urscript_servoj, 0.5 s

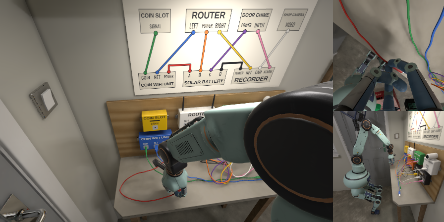R joints -19 14 118 -11 38 103, 375 123 828, 1 -5 -100, 24 -97 5, 12, tips 0 28 100, 6 3 145, -6 4 145. Torso joints 159. Base. Head -8 34. Camera 69 198 1428, 82 -11 -56, -13 -99 0
servoj([-0.3360, 0.2441, 2.0564, -0.1840, 0.6676, 1.7986])
rq_move(233)
set_thumb([0.000, 0.028, 0.100])
set_index([0.006, 0.003, 0.145])
set_middle([-0.006, 0.004, 0.145])
set_torso([0.159])
set_base([0.000, 0.000, 0.0000])
set_head([-0.1318, 0.5958])

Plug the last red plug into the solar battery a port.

servoj([-0.2776, 0.2093, 1.9707, -0.1607, 0.7601, 1.3529])
rq_move(218)
set_thumb([0.000, 0.028, 0.101])
set_index([-0.013, 0.002, 0.134])
set_middle([0.013, 0.002, 0.134])
